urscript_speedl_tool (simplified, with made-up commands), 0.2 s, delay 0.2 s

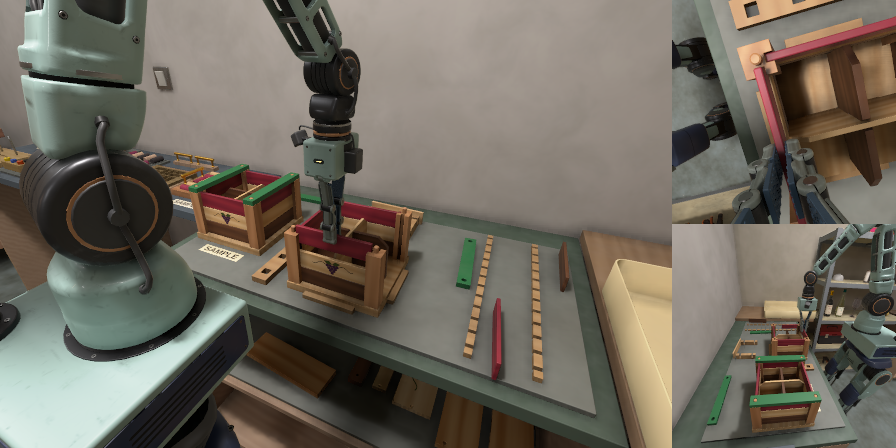R -10 324 566, -1 100 -1, 45 2 89, 7. Base. Camera 496, 0 48 88, 100 1 0

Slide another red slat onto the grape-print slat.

speedl(in_tool([0.001, 0.000, 0.024, 0.00, 0.00, 0.00]), a=5)
rq_move(242)
set_base([0.000, 0.000, 0.00])
